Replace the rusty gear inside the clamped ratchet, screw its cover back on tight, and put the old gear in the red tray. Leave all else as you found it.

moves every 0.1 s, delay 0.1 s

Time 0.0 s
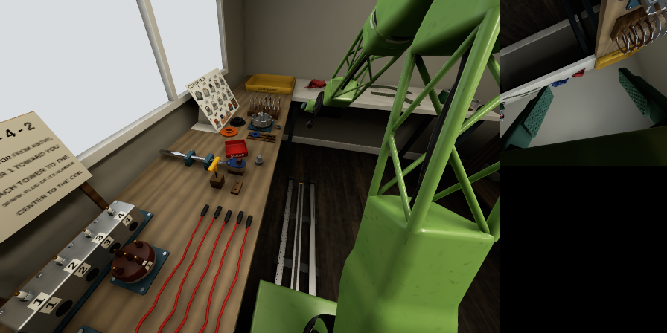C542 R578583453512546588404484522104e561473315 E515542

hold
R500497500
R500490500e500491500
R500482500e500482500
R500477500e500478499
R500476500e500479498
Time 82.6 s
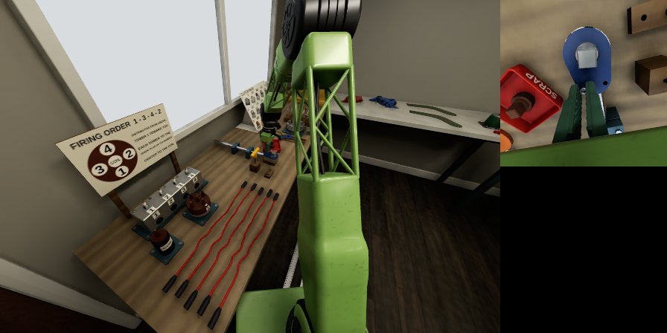C540 R523635447500600500454500411009e533493363 E496540

hold
hold
hold
hold
R498501497
R497501493
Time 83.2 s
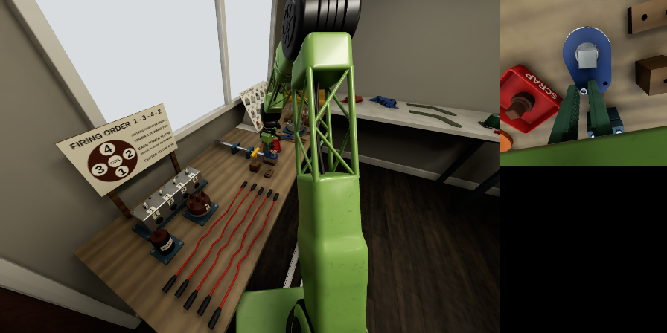C540 R523636447500600500454500411015e533493363 E496540

R503501493
R511501494
R511500497
R507500503
R499500509
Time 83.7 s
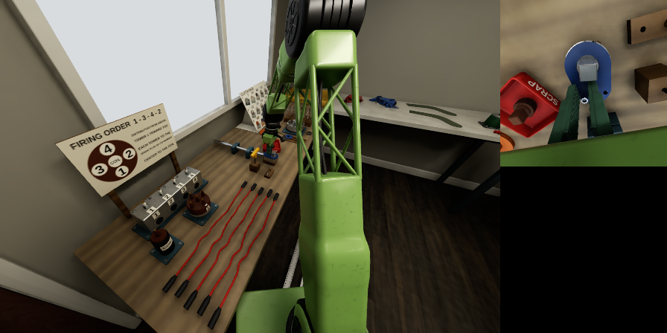C540 R526636445500600501454501411015e534492362 E496540

R492500512
R486500510
R485500508
R488500503
R493500496
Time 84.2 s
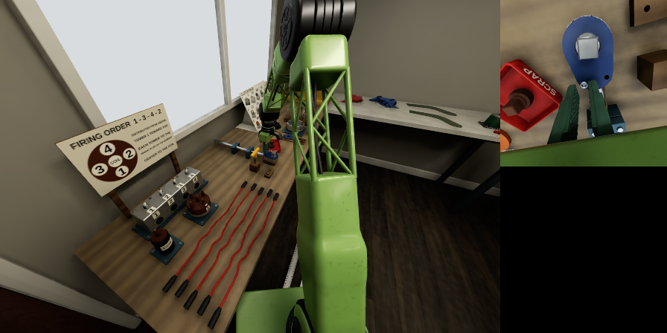C540 R521636449500600500454500411015e532494365 E496540

R501500491
R508500489
R514501490
R515500491
R512500497
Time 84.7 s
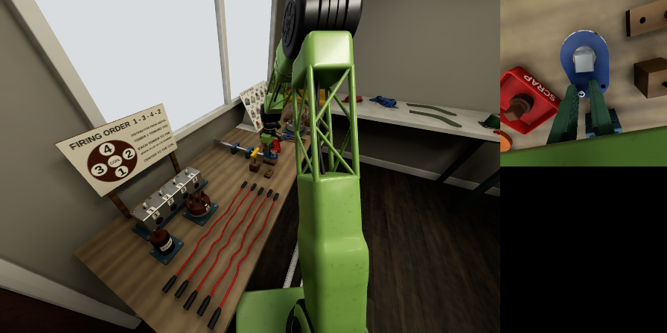C540 R524636446500600501454501411017e533493362 E496540

R507499503
R499500509
R492500511
R487500510
R485500508
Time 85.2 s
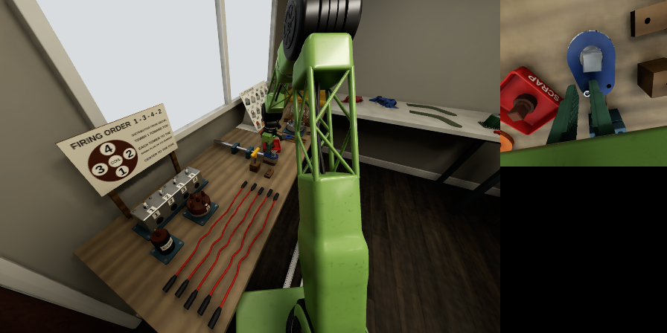C540 R524636448500600500454500411017e534494364 E496540

R488500503
R493500496
R501500491
R508500489
R514501489
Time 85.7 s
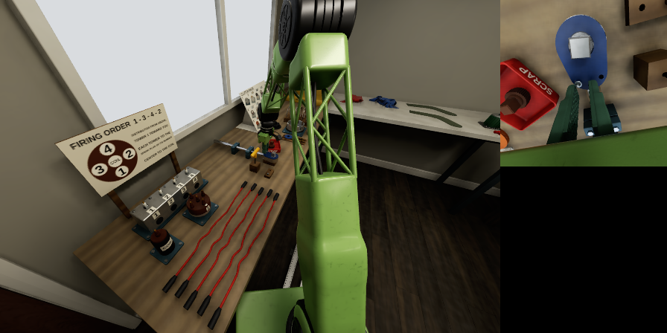C540 R521636447500600501454501411017e531493363 E496540

R515500491
R512500497
R508500503
R500500509
R492500511
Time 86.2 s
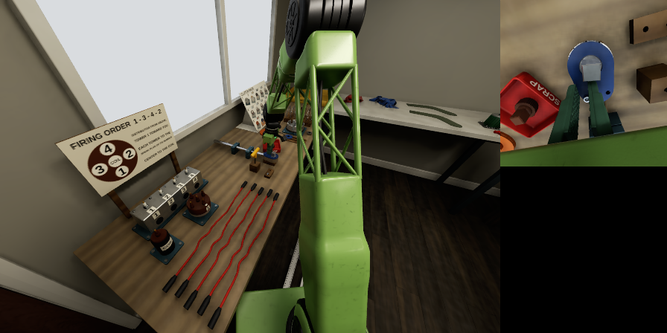C540 R527636446500600500454500411015e535493363 E496540

R486500510
R485500508
R488500503
R493500496
R501500491
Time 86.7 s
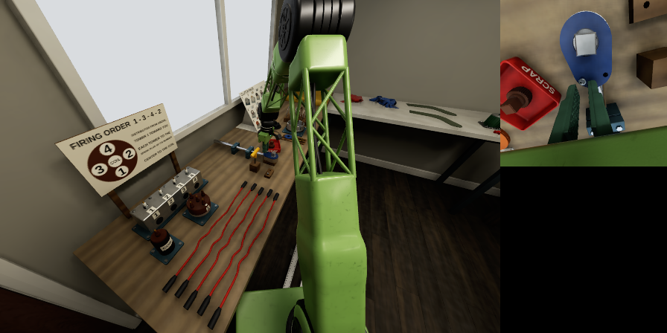C540 R520636449500600500454500411015e531494365 E496540

R508500489
R513500490
R515500491
R512500497
R508500503
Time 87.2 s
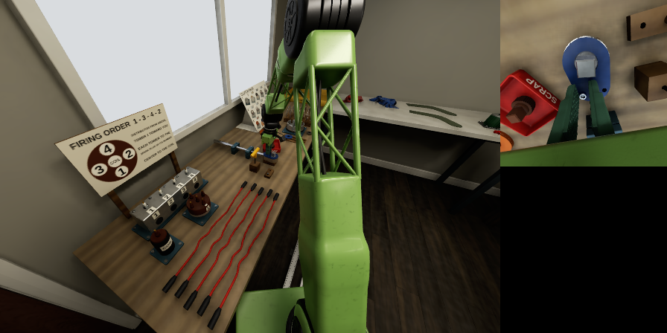C540 R525636445500600501454501411016e534492362 E496540

R500500509
R492500511
R489500506
R489500503501500501500
R496500499
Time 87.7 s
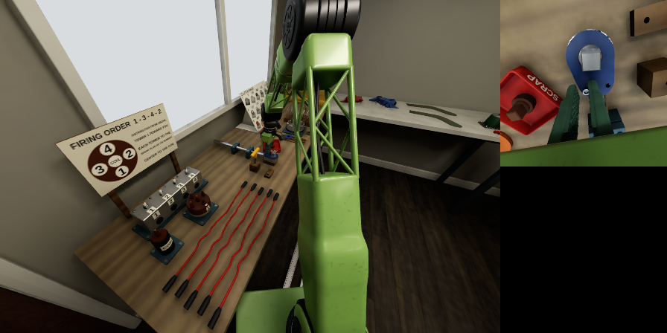C540 R524636448501600500454500411015e534494364 E496540

hold
hold
hold
R500489497500498500500
R500480494500494500500
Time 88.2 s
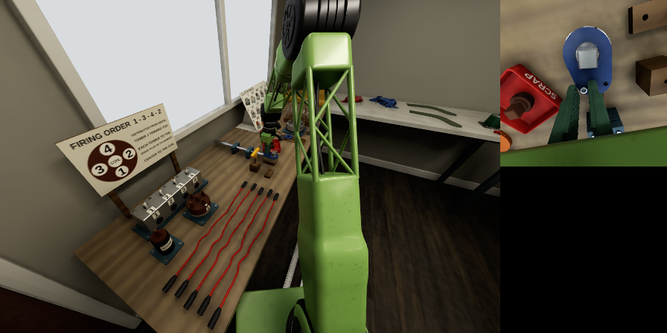C540 R523636447500600500455500411015e533493363 E496540

R500481485500482500500
R499490476500470500500
R499495471500464500500
R499497470500463500500
R499499471500464500500
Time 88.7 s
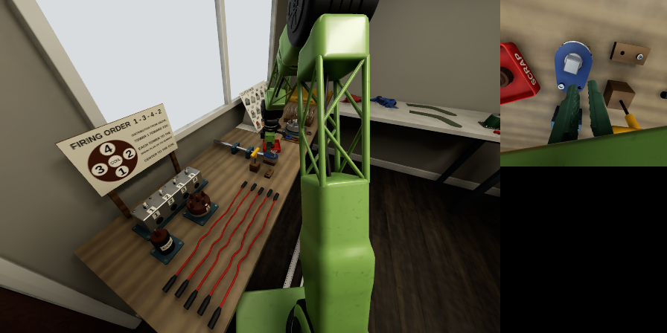C540 R523629436500600500501500400015e533486353 E496540

R499498471500464500503
R499499471499464500500
R499501471499464500500
R499506471500464500500
R499512472500465500500
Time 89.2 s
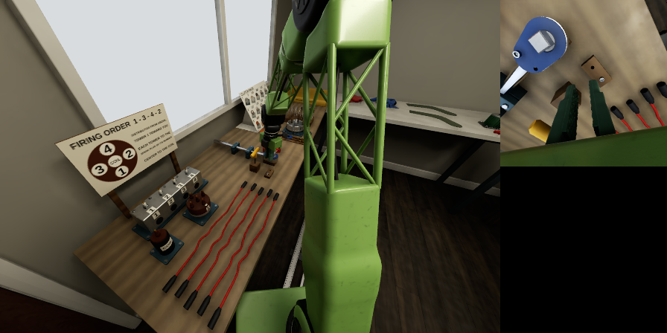C540 R522629420500600500565500424018e533480343 E496540

R499525478500472500500
R499536485500481500500
R500535492499490500500
R500525497
R500513500
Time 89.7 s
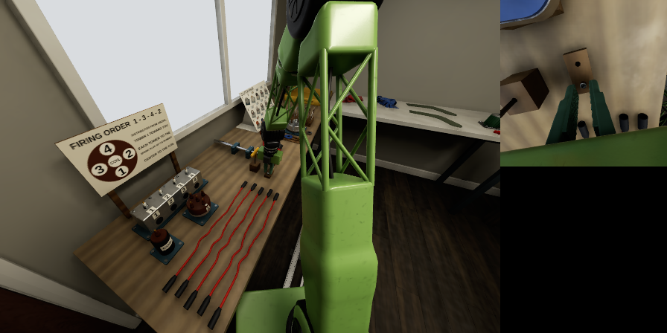C540 R522644411499600500589500454018e532483347 E496540

R500504500
hold
hold
R500500500500500500489
hold
hold
